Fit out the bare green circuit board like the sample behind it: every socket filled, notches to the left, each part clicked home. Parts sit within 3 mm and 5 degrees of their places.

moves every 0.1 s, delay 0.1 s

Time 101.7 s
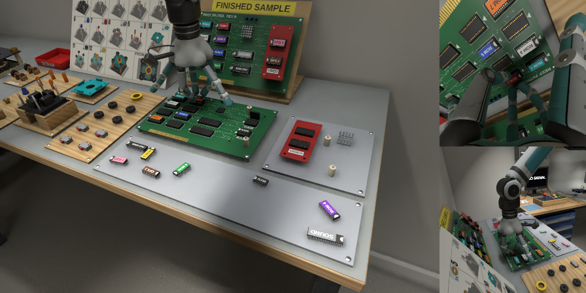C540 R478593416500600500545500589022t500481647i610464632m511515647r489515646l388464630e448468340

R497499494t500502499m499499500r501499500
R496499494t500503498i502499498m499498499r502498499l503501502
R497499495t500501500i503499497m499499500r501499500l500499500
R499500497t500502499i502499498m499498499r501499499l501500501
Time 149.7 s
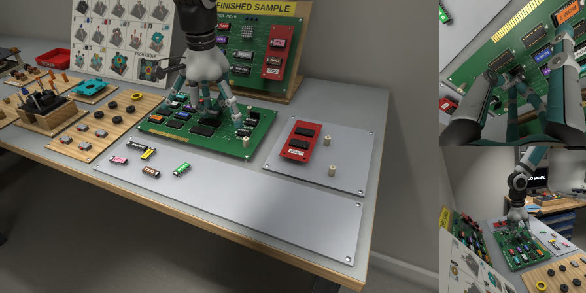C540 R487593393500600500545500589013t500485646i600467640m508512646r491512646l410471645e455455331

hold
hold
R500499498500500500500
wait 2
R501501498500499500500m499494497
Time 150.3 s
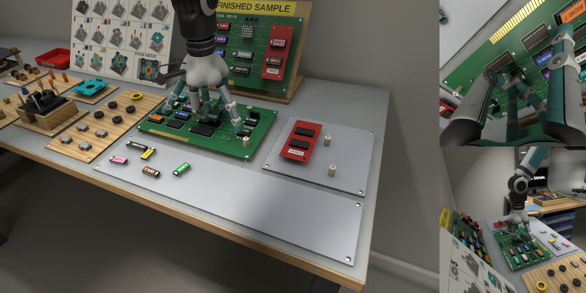C540 R486593393500600500545500589013t500485646i600467640m508512646r491512646l410471645e454455331

R502502498500498500500
R502502498500498500500
R501502499
R500502499
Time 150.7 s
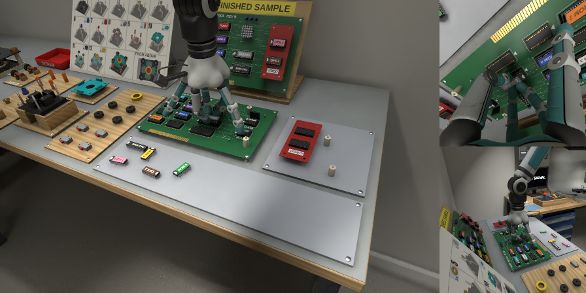C540 R487595393500600500543500590013t500485646i600467640m509512646r491512646l410471645e455456332

R499501499
hold
hold
hold
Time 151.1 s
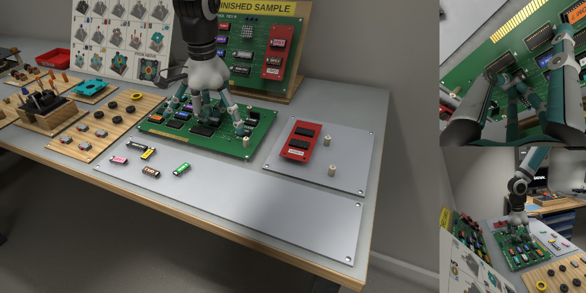C540 R487595393500600500543500590013t500485646i600467640m508512646r491512646l410471645e455457332

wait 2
R500500499t500505498m500497499r501497499
Rt500499500m500499500r500499500
Rm500501500r500501500
Rm501501500r499501500
Rt500500499r499502500
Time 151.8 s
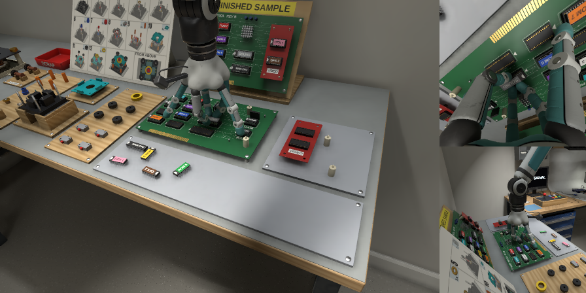C540 R487595393500600500543500590015t500483647i600467640m509512646r491511646l410471645e455457332

R500500498t500499499m501502500
Rt500498499m502503500r498503500
hold
R500499499m502503501r497503501
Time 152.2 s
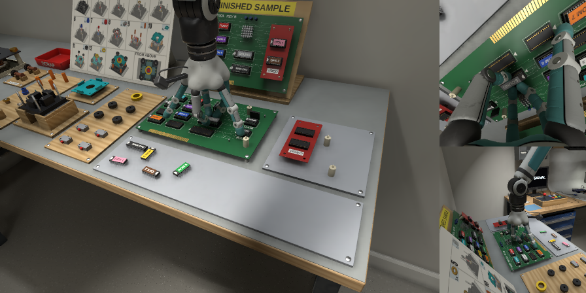C540 R487596393500600500543500590018t500481646i600467640m509513645r490513646l410471645e455457332

R500496499t500500501m502502501r499501500
R500493499i502499498l496499498
R500492499i506498495r500500501l487496493
R500493499i508497493l485495491
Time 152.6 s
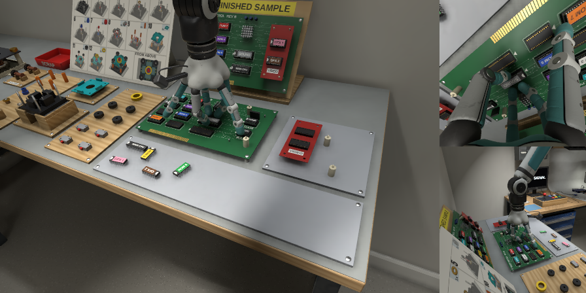C540 R487594393500600500543500590022t500481647i600467640m511515646r489515646l408470644e455456331

Rl485495489
R500498498i507498494l489497491
Ri505499496l492498493
Ri505499496m500500501
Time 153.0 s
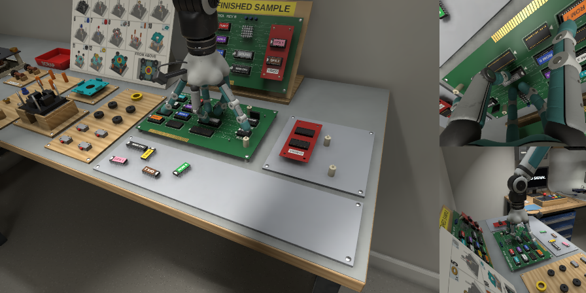C540 R487593393500600500543500590022t500481647i603466637m511515646r489515647l392465634e455455331

Rl497499498
Ri509497491
hold
hold
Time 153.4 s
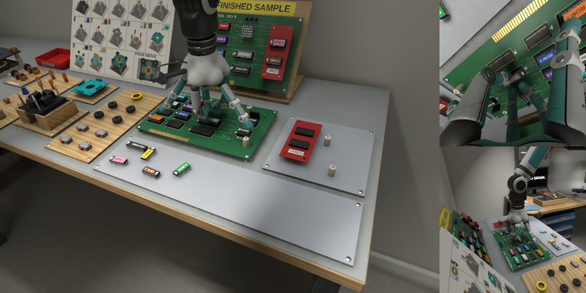C540 R487593393500600500543500590022t500481647i608465634m511516647r489515647l387464629e455455331

R499499496t500504500i505498496m497497500r503497500
R497499494t500502499m498498499r502498499l501500501
R496499493t500503499i501500499m498497499r502497499l503501503
R497499494t500502500i502500498m498497500r502498500l500499500
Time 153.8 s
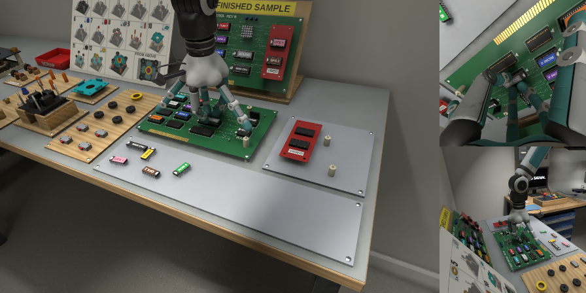C540 R486593391500600500543500590016t500484646i612464630m509513646r491513646l388464630e454454331

R498500495t500502499i499500500m499498499r501498499l501500500
Rt500500501i501499499m500499500r500499500l499499498
R500502498t500501499i501500499m499499499r501499499l499500499
R500504499i498501502m499499500r501499500l499500499
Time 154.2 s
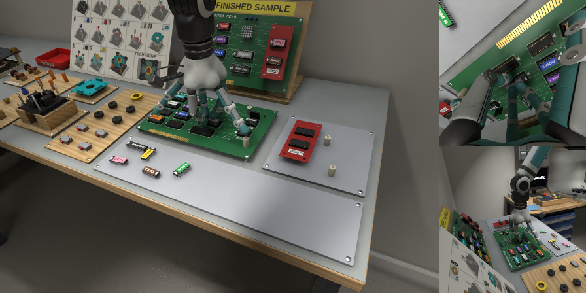C540 R485594390500600500543500590013t500485646i612463629m508511646r491511646l391464633e454454331

R499506498t500501500i501500500m500501500r500501500l496499497
R498509496t500501500i498500502m499500500r501500500l498499498
R498512494i497501503l499500499
R497515493i495502504l501501501
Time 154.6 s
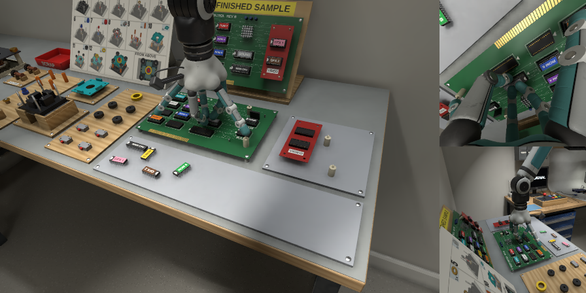C540 R486594391501600501543498590009t500487646i611464631m508509644r491509644l389464631e454454331

R497515492i497501503l503501502
Ri498501502l503501503
Ri498501501l504501503
Ri500500499
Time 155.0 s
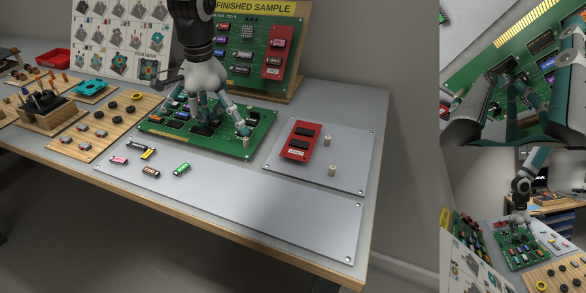C540 R486595391501600502543498590008t500487646i607465635m508508644r491508644l392465634e454455331

Ri500500499l501500501
Ri500500501l502500501
hold
Rl501500500
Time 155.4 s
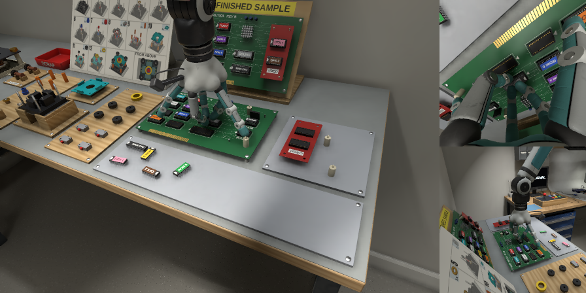C540 R486595391501600502543498590009t500487646i607465634m508508644r491508644l393465634e454455331

R496512492l501501501
R497504492t500498500i501499499m500504502r500504502l500500501
R497493491498499501500t500495500i504498496m503506502r498506502l497499497
R497476490499494501500t500493501i506498495m505507502r496507502l496498496
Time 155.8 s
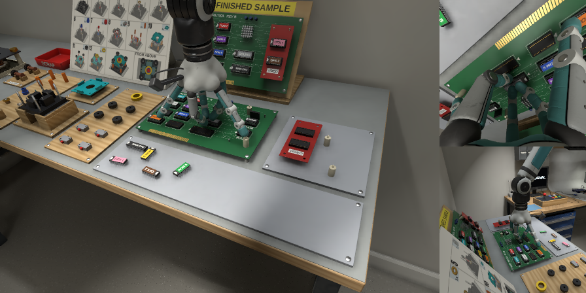C540 R485594390501600501543499590011t500486646i606465635m508511645r492511645l393466634e454454331

R496462487499486501500t500494501i506498495l494498495
R494471478499472500500
R491488469500460500500
R490497466500454500500
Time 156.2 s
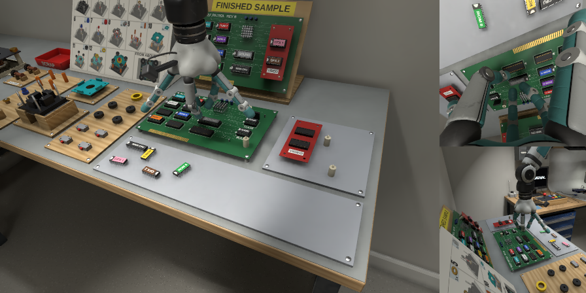C540 R482583381500600500505500600025t500479647i612463630m512517647r488517647l387463629e451442323

R491498466500453500500
R491499467499455500500
R491500468499459500500
R492501470500466500500
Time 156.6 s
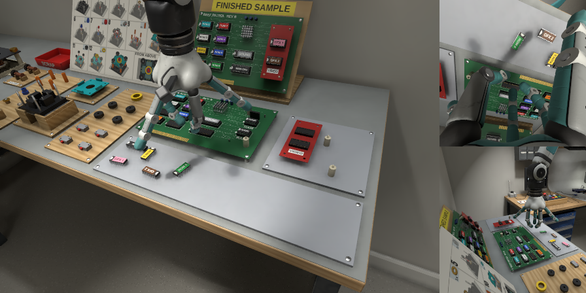C540 R478583367500600500442500581026t500479647i611464630m512517647r488517647l387463629e450436317

R493501473500475500500
R493502478500486500500
R495503483500494500500
R498502489
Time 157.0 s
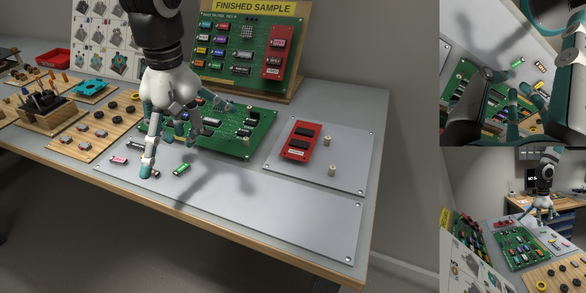C540 R474584357500600500423500564026t500479647i611464630m512517647r488517647l387463629e449433314

hold
hold
hold
hold
R498507497500501500500
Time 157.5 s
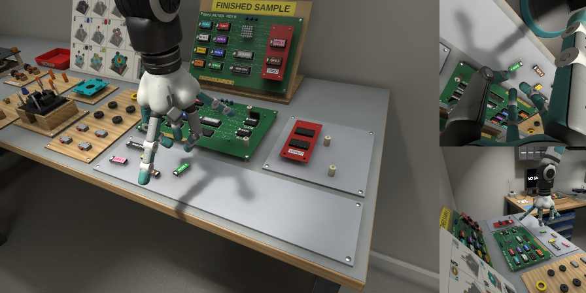C540 R474584357500600500423500564026t500479647i611464630m512517647r488517647l387463629e449433314

R497516495
R496525494500501500500
R497529494500501500500
R498524495500501500500
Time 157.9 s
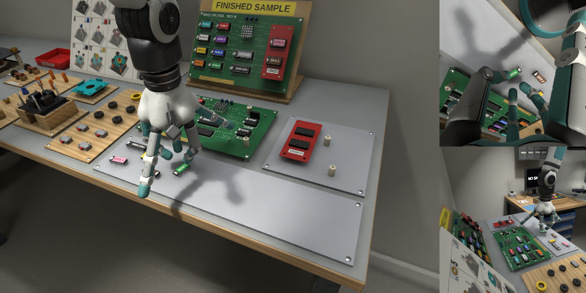C540 R473595355500600499424500565026t500479647i611464630m512517647r488517647l387463629e452439319

R500516497
R500507498
hold
hold
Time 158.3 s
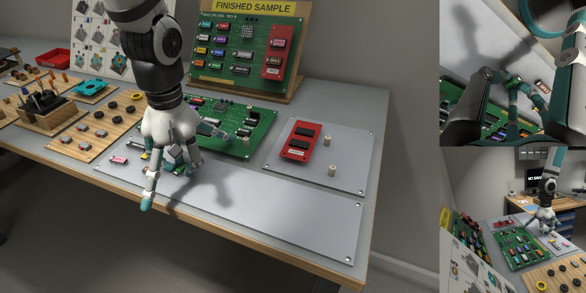C540 R473599354500600500424500566026t500479646i611464630m512517646r488517646l387463629e453442321

Rr499501500
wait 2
Rt500503500m498498500r502497500
Rt500505500m497496500
Rr502496500
Rt500505500m497496500r503496500
Rt500505500m497496500
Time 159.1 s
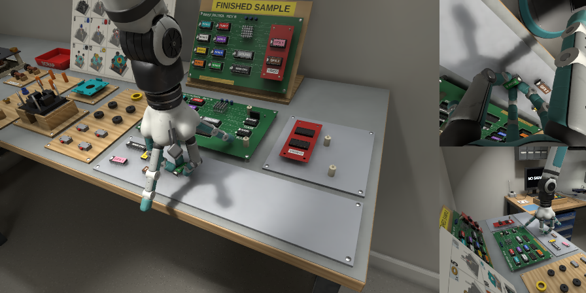C540 R473599354500600500424500566018t500483647i611464630m510514646r490514646l387463629e453442321

Rt500501500m500499500r500499500
R500501499t500503498i501500499m498497498r502498498l501500501
Rt500506495i498501502m497495496r503495496l504501503
Rt500509495i495502505m495494496r504494496l507502506
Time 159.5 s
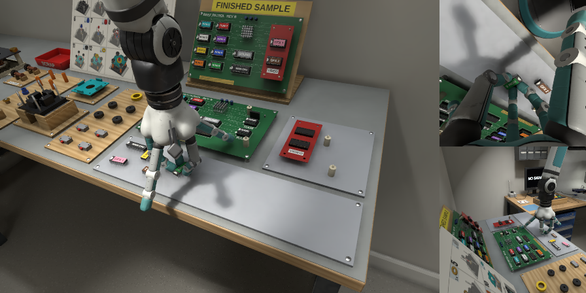C540 R473599354500600500424500566015t500485646i611464631m509512646r491513646l388464630e453442321

Ri493502506m496494496
R500495499i493502506l506502505
R500485499i494502505l506502505
R498475503500505500500l506502505
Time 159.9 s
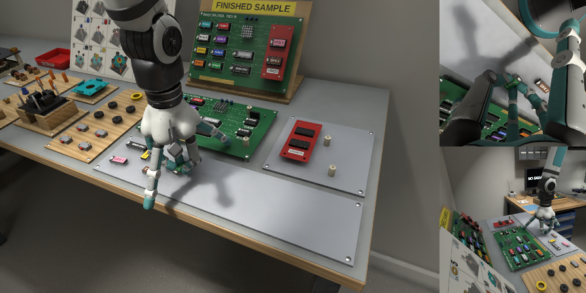C540 R473596355500600500424500566014t500485646i603466638m508512646r491513646l396466637e452440320

R497468512500513500500i497501502l506502504
R495473524500524500500
R492486535501536500500
R490497541500543501500l504501502
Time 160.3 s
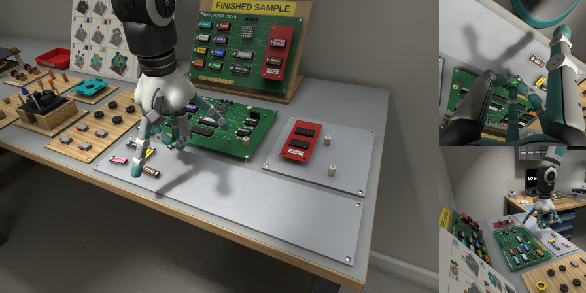C540 R471586365500600500452500588014t500486646i597468642m508512646r492512646l402468641e447436319

R489500543500544501500r502494497l505502503
R490499542501543500500
R491499539501541500500m497493497l504501502
R492501535501537500500
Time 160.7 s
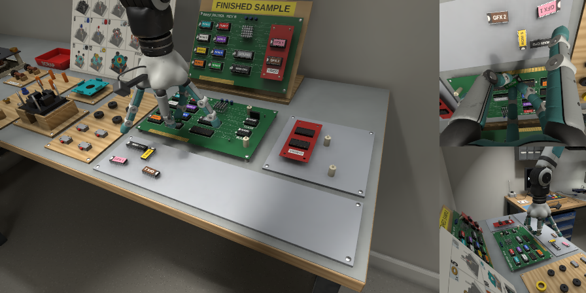C540 R467586384500600500514500599014t500485646i597468642m508512646r491512646l407470644e444442326

R493507528500530500500
R495513519500521500500m498493496l502501501
R498515508501510500500
R500513501501503500500
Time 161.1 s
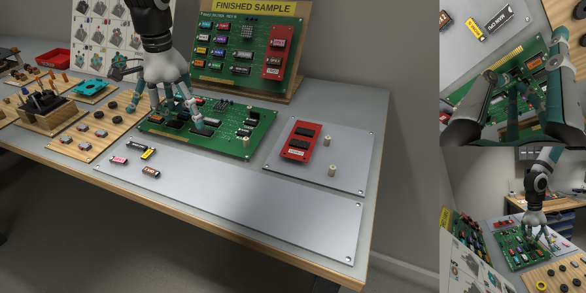C540 R465592393500600499545501589013t500485646i597468642m508512646r491512646l409471645e444449332

hold
R500501498
hold
hold
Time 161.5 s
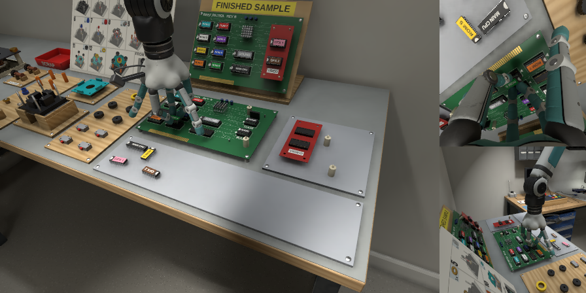C540 R465593393500600500545500589013t500485646i597468642m508512646r491512646l410471645e444451333

hold
R500500498
R500502498500501500500
R500503498
R500503499
R500502499
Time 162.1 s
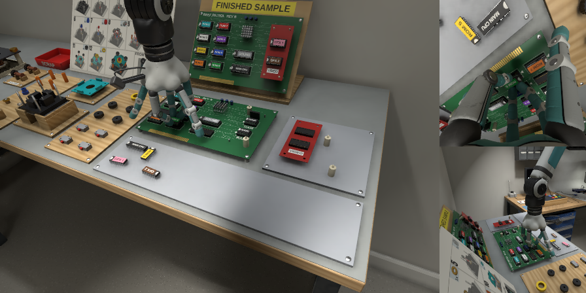C540 R465595393500600500546500589013t500485646i597468642m508512646r491512646l410471645e444452334

hold
R500500498
hold
hold
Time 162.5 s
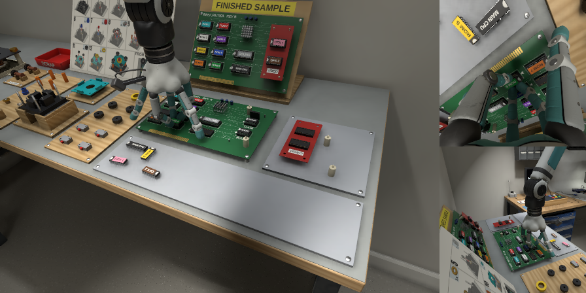C540 R465596393500600500546500589013t500485646i597468642m508512646r491512646l410471645e444452334

hold
hold
Rt500504498i501500499m499497499r501498499
Rt500500499i501500500m500499500r500499500
Rt500499500i501500500m500501500r500501500
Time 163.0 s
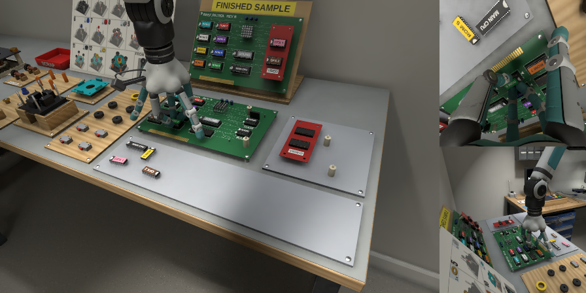C540 R465595393500600500546500589014t500484647i595469643m509512646r491512646l410471645e444452334

R500500499m501501500r499501500
Rt500499500m501501500r499501500
Ri502499499m501502500r498502500l499500499
Rt500498499m502502500
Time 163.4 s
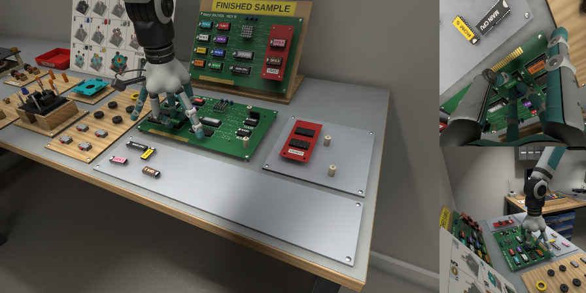C540 R465596393500600500546500589017t500483647i596469643m509513645r491513645l410471645e444452334

Rm502502500r498502500
R500498499t500499500m502502501
R500496499m502502501
R500494499i503499498m501501501r500500501l494498497
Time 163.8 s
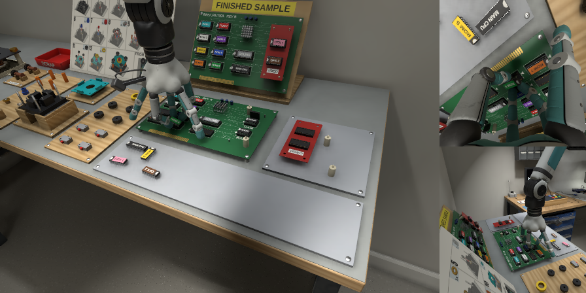C540 R465595393500600500546500589021t500481646i598468641m511515646r489515645l409471644e444452334

R500492498i508497494l487496493
R500493498l485495490
R500496499l488496491
Ri505499496l491497493
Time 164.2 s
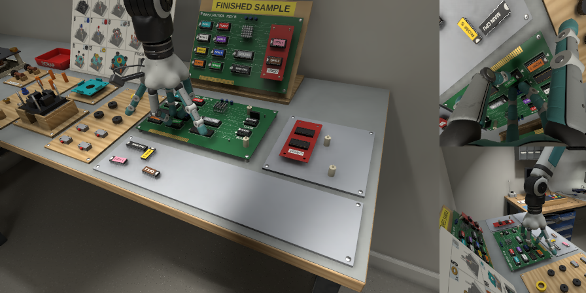C540 R465593392500600500546500589021t500481646i605466636m511515646r489515646l396467637e444450333

Ri504499496r500501500l493498494
Ri504499496
Ri504499497l498499498
Ri507498493
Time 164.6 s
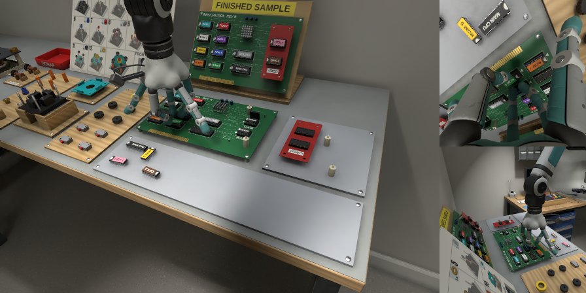C540 R465593393500600500546500589022t500481646i607465634m511515646r489516646l388464630e444450333

Ri506498494
Ri503499497
R501500498t500498500m501502500r498501500
R502501497
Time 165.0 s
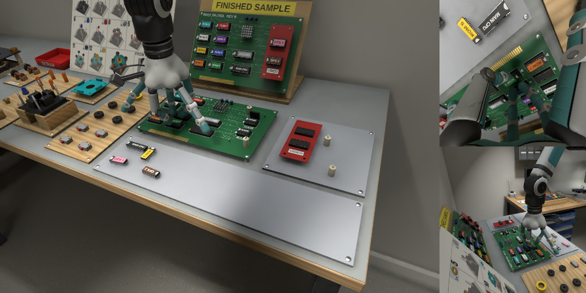C540 R465593393500600500546500589022t500481646i613463629m511515646r489516646l387463629e444450333

R502503497r499501500
R501505497
R500504498
hold
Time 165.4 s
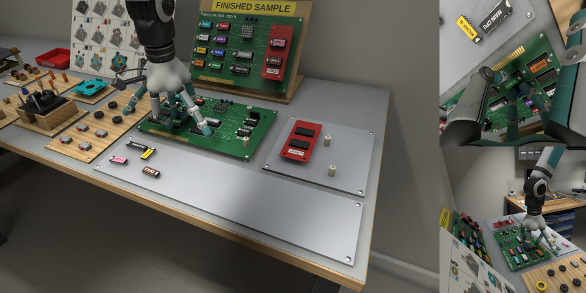C540 R466595392500600500546500589026t500479646i613463629m512517646r488517646l387463629e445452333

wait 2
R500499499t500503500m498498500r502498500
R500500499t500505500m498496500r503496500
Rm498496500
Rt500505500m497496500r503496500
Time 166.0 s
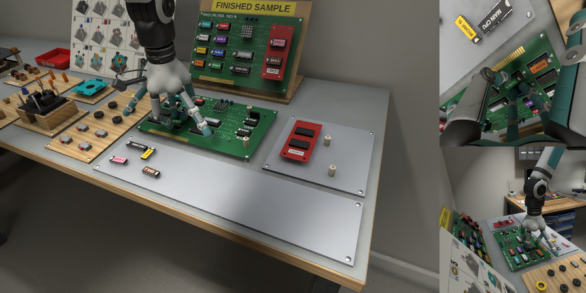C540 R466596392500600500546500589021t500482646i613463629m511516646r489515647l387463629e445452334

Rt500505500m497496500r499500500
Rt500501500m499500500r501499500
Rt500503498i499500501m498497498r503496498l501500501
Rt500505496i495502505m497494496r505493496l505502505
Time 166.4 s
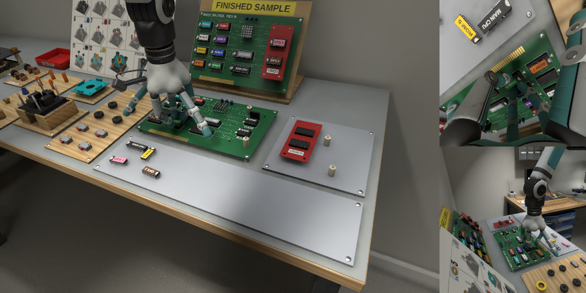C540 R466595392500600500546500589017t500485647i613463629m509514648r490514647l387463629e444452334

Rt500508495i494502505m496492495r505492495l506502505
Rt500507496i494502505l506502505
R500498498i494502505r504492496l506502505
R499496498i494502505l506502505
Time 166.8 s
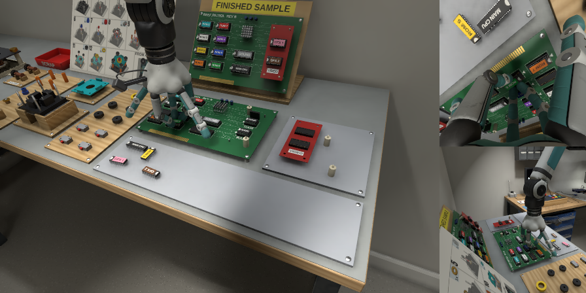C540 R466596392500600500546500589014t500486646i606466635m509513647r491514647l394466635e445452334

R499494498i494502505l506502505
R500494498i494502504m498494497
R500495499t500507496i497501502m498495498
R500497499
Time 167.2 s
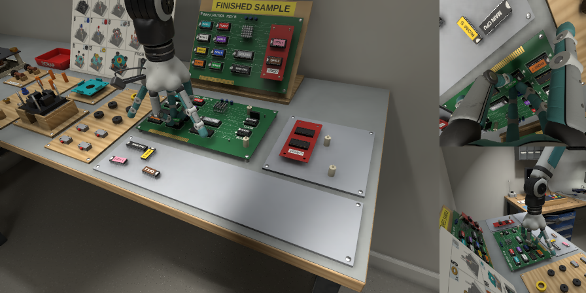C540 R466594392500600500546500589012t500486646i599468640m508511645r492513646l400467640e444450333

Rt500508496i497501501
hold
Ri497501502r503492496
Ri495502503m499495498
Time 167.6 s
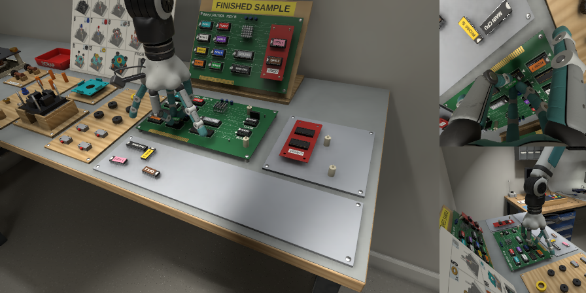C540 R466594392500600500546500589012t500486646i596469642m508511646r492513646l400468640e444450333

hold
Ri497501501r503492496
hold
R500499499501502500500i498500500r502492496
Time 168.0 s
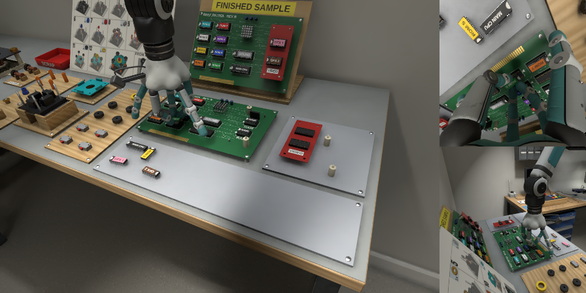C540 R466594392500600500546500589012t500486646i591471644m508511646r492512646l400468640e444450333

R500500501501504500500
R499500501500504500500
R499501500
R500501499500501500500
